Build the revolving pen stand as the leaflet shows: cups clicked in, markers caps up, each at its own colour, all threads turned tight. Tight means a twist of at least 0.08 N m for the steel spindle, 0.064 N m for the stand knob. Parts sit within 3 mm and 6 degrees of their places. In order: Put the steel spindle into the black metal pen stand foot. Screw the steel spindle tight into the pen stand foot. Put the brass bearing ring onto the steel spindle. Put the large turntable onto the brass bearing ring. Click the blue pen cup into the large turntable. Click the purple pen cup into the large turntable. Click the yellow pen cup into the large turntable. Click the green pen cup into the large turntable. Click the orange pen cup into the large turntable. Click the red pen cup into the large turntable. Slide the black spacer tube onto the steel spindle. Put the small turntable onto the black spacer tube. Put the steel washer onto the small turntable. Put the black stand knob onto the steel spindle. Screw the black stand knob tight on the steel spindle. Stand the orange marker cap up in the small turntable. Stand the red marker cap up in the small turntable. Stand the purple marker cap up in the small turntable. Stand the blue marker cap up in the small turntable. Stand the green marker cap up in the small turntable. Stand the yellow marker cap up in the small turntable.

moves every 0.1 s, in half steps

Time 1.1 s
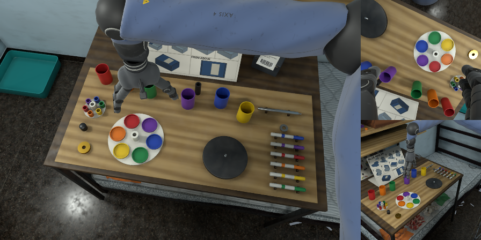C564 R472689359500600500402500482152t500408677i515590678m485590678e573586326

R498498498
B502503498
B506512494
B512524489
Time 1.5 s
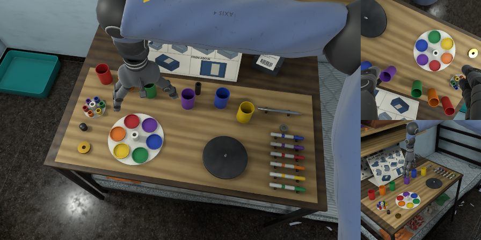C564 R471689361500600500401500483152t500408677i515590678m485590678e571586326

B517535484
B522543480
B525549477
B527553475
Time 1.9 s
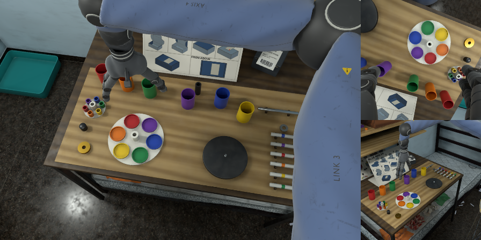C564 R461689369500600499401500490152t500408677i515590678m485590678e561586328

B528554474
B527552475
R500496496 B525548478
B521541482
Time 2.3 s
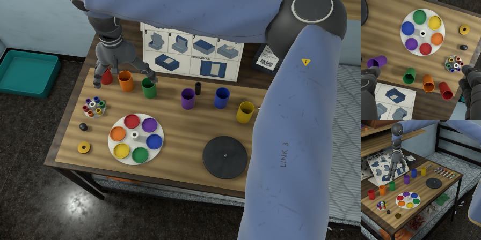C564 R453689380500600499400500497152t500408677i515590678m485590678e550586331

B516532486
B510521490
hold
hold
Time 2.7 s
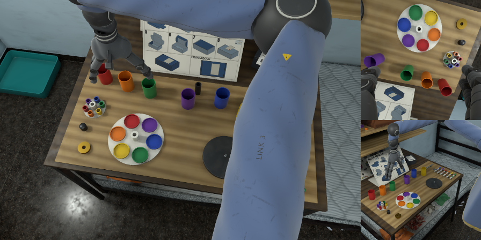C564 R450689383500600499400500499152t500408677i515590678m485590678e545586332

hold
hold
hold
hold
